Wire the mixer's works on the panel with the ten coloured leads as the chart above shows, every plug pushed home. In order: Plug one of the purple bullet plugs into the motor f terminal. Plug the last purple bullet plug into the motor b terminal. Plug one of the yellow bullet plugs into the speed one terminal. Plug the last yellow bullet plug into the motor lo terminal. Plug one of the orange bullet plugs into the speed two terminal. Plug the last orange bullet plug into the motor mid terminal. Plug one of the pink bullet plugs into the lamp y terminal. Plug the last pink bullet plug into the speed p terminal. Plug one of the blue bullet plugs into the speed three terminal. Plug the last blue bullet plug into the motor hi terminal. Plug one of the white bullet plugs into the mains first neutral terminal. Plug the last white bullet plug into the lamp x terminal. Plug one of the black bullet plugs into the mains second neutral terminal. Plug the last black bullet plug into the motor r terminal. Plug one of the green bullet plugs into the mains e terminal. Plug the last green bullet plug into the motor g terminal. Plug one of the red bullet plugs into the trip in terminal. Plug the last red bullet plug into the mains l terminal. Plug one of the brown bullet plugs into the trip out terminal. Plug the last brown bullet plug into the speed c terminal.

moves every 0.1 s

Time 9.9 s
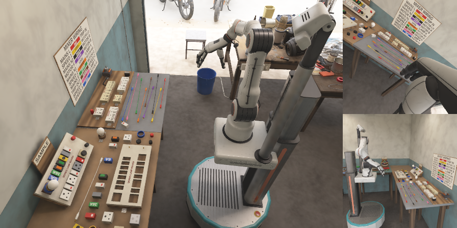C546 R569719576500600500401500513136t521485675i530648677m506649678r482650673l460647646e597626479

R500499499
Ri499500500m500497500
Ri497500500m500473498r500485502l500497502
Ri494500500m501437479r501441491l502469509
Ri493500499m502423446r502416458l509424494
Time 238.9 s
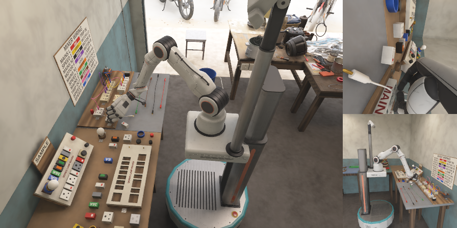C546 R398775513416555505492496400000t522554655i526577659m510564589r486561579l469559572e494650509

R504510500
R504510498
R502510497
R501510497
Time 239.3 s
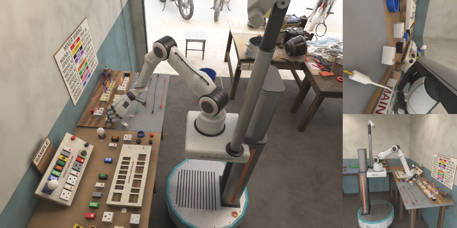C546 R398775513416554505492496400000t521554655i526577659m510564589r486561579l469559572e494650509

R500510499
R499509500
R500509501
R501509502
R501509501
R501509499
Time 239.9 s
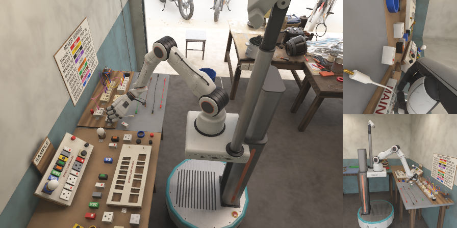C546 R398775513416555505492496400000t521554654i526577659m510564589r486561579l469559572e494651509

hold
hold
R501505500t508527484i507471478m500500501r500500501l500500501
R500501500t506514492i504486488m500497505r500497504l502497503
R500500500t504498499i500504496m499496510r500499507l501499506
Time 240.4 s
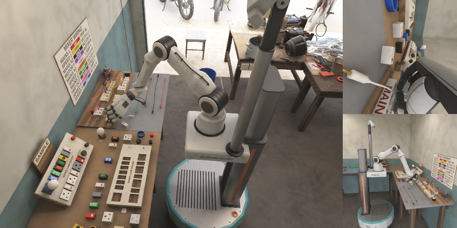C546 R398775513417555505492496400000t522554655i528577659m510563591r486560581l469558573e494650508

R503501500t502492500i497510497m499497512r500498508l501498507
R512499499t501491501i492511499m499500509l500499505
R518491499500499499500t500492501m500502507l500499502
R520487501499497491500t500497500i499502500m500501503r500500503l500500502
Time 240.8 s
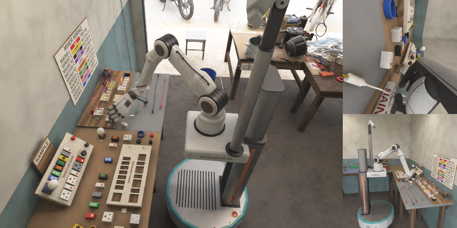C546 R403773512418558504493496400009t524545655i525589657m509561604r486558589l469556580e496648508

R519486503498494482500m500501502r500500503l501500502
R512488504499491476500t500501500r500500503l501500502
R508491504500489472500i500499500r500500502l501500502
R505494505500487471500r500499502l500500502
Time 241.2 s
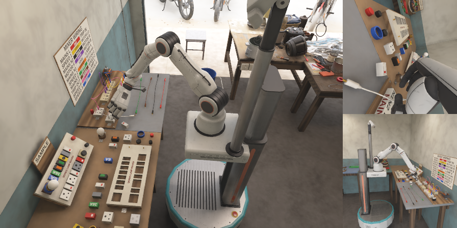C546 R410770514444582493505495400008t524546654i525589657m509561605r486558592l470556583e498643506

R505496506501487472500
R505497506503487472500r500499501
R505498505504486472500l501500501
R506500506505486474500
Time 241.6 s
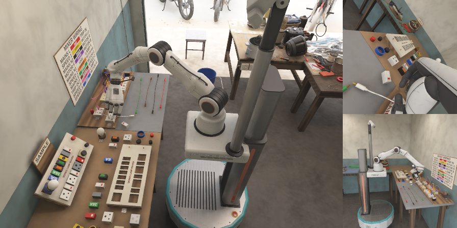C546 R413770516478597488520493402008t524546654i525588657m509561605r486557593l469556584e488655505

R508501508507487476500
R512503513507488480500
R515506518506490484500
R515507518504494490500
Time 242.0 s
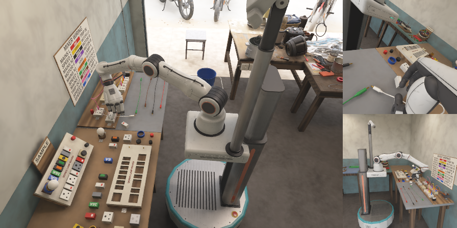C546 R420771522509599495535492407008t524546654i525588657m509561605r486557594l470556585e480673504

R513507515
R508503509
R503501503
hold
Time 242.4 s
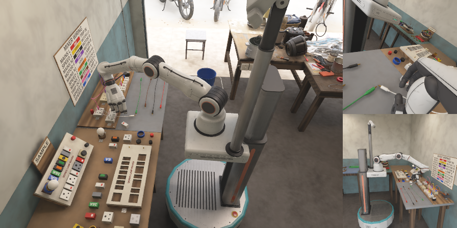C546 R423773526513599497536493407008t524546654i525588657m509561605r486557594l470556585e480676506

hold
R504490493501499500500
R508480485502499500500
R510471478504497502500
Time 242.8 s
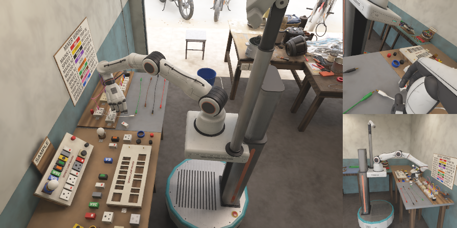C546 R425768522512599500538495408008t524546654i525588657m509561605r486557594l470556585e481669504

R513469475506496503500
R512471477505497502500
R509478482
R505488491
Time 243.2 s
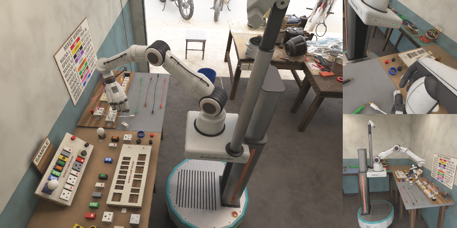C546 R429757514509599506541502409008t524546654i525588657m509561605r486557594l470556585e486649496

R502495497
hold
hold
R502506504
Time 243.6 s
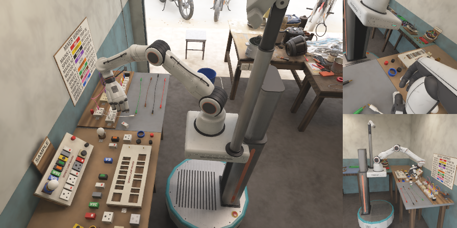C546 R429757514510599506541501409008t524546654i525588657m509561605r486557594l470556585e486649495

R503513508
R504520512500502500500
R504525514500503501500
R504527514500504501500
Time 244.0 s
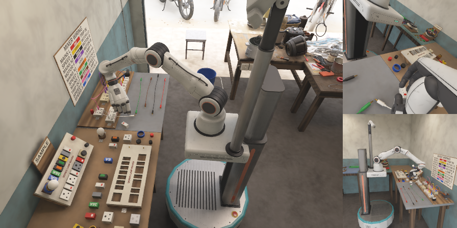C546 R430765519510599505539501408008t524546654i525588657m509561605r486557594l470556585e485654499

R504528513500505501500
R504529511501506500500
R503528509501505501500
R502528507501503501500
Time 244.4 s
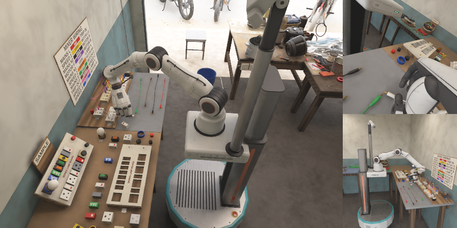C546 R431780524510599504531501405008t524546654i525588657m509561605r486557594l470556585e484662504

R502526505
R502521502
R501513500
R500505500
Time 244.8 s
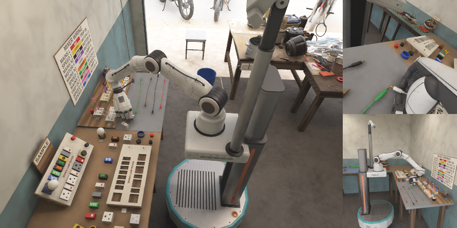C546 R432788525510599504530501405008t524546654i525588656m509561605r486557594l470556585e482668506

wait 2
R501501499t500502501i500498501
Rt500504501i501496501
hold
Rt499503500i500495500
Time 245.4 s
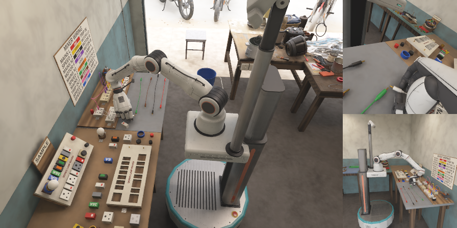C546 R431788525510599505531501405004t525549655i526586657m509561605r486557594l470556585e482668506

Rt500502500i500495500
Rt500502500i500495500
Rt500503500i500496500
Rt500499500i499500500
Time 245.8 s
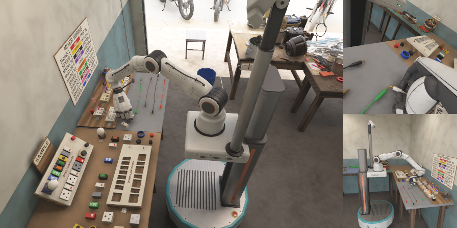C546 R431788525510599505531501405000t525551654i526581656m509561605r486557594l470556585e482668506

Rt500501499i500498499m500500499r500500499l500500499
Rt501503498i501496498m500500495r500500496l500500496
Rl501500496
R501499500t501505498i501495498m500500495r500500496l501501496
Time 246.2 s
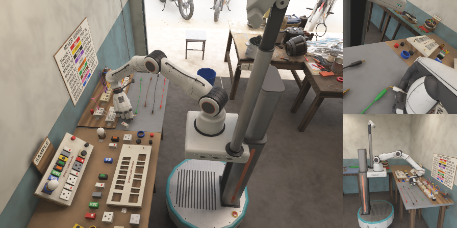C546 R431788525510599505531501405000t525552654i526580656m509562601r486557590l470556581e482668506

R501496500m500500495r500500496l501501496
R501493500r500500496
R501491499m500500496r500501496l500501497
R501489499m500500496r500501496l500501497
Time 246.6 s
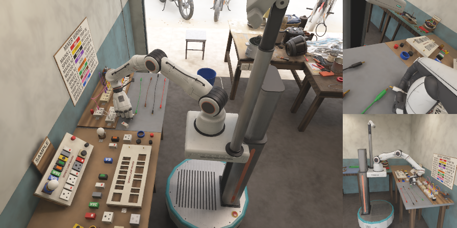C546 R431786525510599505531501405000t525552654i526580656m509562596r486557586l470557577e483667506

R501486499
R501484499m500500496r499501496l500501497
R501485499
R501491500m500501497r499501497l500501498
